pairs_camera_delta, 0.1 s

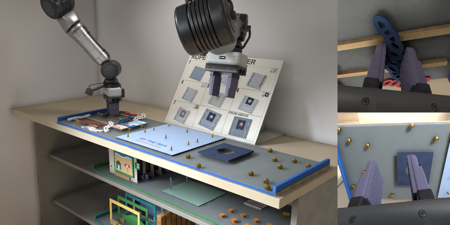R 140 -53 1108, -15 99 1, -80 -13 58, 36. L -229 -4 1739, 1 97 23, -40 -20 89, 23. Base. Camera 415, 0 -97 -22

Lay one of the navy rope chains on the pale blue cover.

L: position x=+0 y=-8 z=-2 rotation rx=+0.0 ry=+0.0 rz=+0.0 grip=-23 | base forward=+0 left=+0 turn_left=+0.0
